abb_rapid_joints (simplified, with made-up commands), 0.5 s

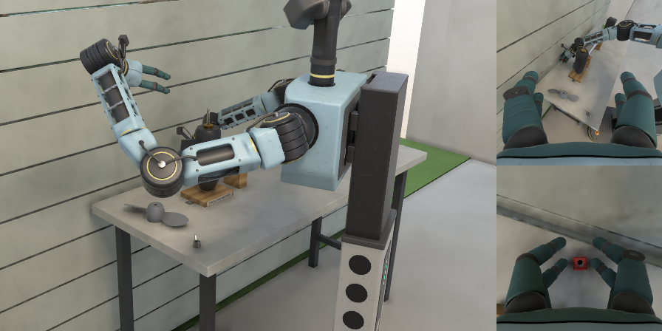R joints 64 49 -91 60 -111 30 -64, 651 -401 42, 57 -2 -82, -4 -100 0, 36, tips 19 -26 131, 19 26 131, -19 26 131, -19 -26 131. L joints 68 40 -29 90 -67 89 -117, 500 111 488, 4 -87 -49, -98 -12 14, 112, tips 19 66 131, 19 -66 131, -19 -66 131, -19 66 131. Torso joints 701. Base. Camera -289 1457 905, 32 -87 -38, -93 -35 4
T_ROB_R: MoveAbsJ [64.2,49.1,-91.4,59.8,-110.9,30.3,-64.0], v10, fine, tool0;
T_ROB_R: g_MoveTo 36.2;
T_ROB_R: Set_thumb [18.6,-26.0,131.2];
T_ROB_R: Set_index [18.6,26.3,131.1];
T_ROB_R: Set_middle [-18.6,26.0,131.2];
T_ROB_R: Set_ring [-18.6,-26.3,131.1];
T_ROB_L: MoveAbsJ [68.5,40.0,-29.3,90.4,-66.6,89.1,-117.2], v10, fine, tool0;
T_ROB_L: g_MoveTo 111.7;
T_ROB_L: Set_thumb [18.6,66.1,131.0];
T_ROB_L: Set_index [18.6,-66.2,131.0];
T_ROB_L: Set_middle [-18.6,-66.2,131.0];
T_ROB_L: Set_ring [-18.6,66.2,131.0];
Set_torso [700.9];
Set_base [0.0,0.0,0.0];

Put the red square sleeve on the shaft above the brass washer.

T_ROB_R: MoveAbsJ [63.9,48.7,-91.4,59.1,-110.9,29.8,-64.1], v10, fine, tool0;
T_ROB_R: Set_thumb [18.6,-26.0,130.4];
T_ROB_R: Set_index [18.6,26.8,130.5];
T_ROB_R: Set_middle [-18.6,18.0,131.2];
T_ROB_R: Set_ring [-18.6,-18.3,131.1];
